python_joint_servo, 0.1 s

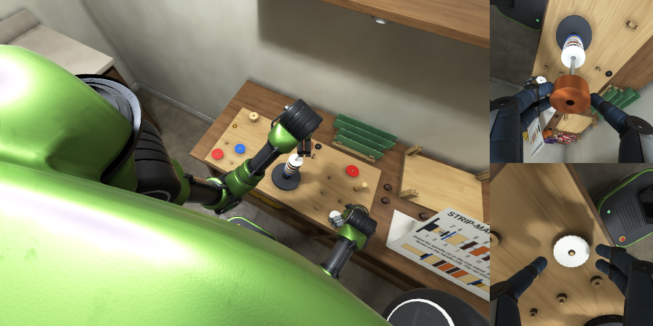R joints 12 -20 112 -10 -53 -157, 394 -291 55, 3 7 -100, -87 50 1, 66, tips 0 -42 145, 12 41 147, -12 41 147. L joints -31 11 133 -20 -104 -135, 465 2 353, 11 -30 -95, 94 34 0, 47, tips 0 32 145, 12 -32 147, -12 -32 147. Torso joints 738. Base. Camera 84 29 911, 35 20 -91, 50 -87 0
right.servo_j([0.207, -0.353, 1.955, -0.173, -0.925, -2.743])
right.gripper.move(0.066)
right.move_thumb(0.000, -0.042, 0.145)
right.move_index(0.012, 0.041, 0.147)
right.move_middle(-0.012, 0.041, 0.147)
left.servo_j([-0.536, 0.194, 2.321, -0.356, -1.811, -2.349])
left.gripper.move(0.047)
left.move_thumb(0.000, 0.032, 0.145)
left.move_index(0.012, -0.032, 0.147)
left.move_middle(-0.012, -0.032, 0.147)
torso.move(0.738)
base.move(0.000, 0.000, 0.000)

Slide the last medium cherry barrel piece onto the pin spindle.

right.servo_j([0.199, -0.353, 1.956, -0.179, -0.927, -2.733])
right.gripper.move(0.067)
right.move_thumb(0.000, -0.043, 0.145)
left.servo_j([-0.532, 0.192, 2.323, -0.354, -1.809, -2.351])
left.gripper.move(0.032)
left.move_thumb(0.000, 0.024, 0.144)
left.move_index(0.012, -0.024, 0.146)
left.move_middle(-0.012, -0.024, 0.146)
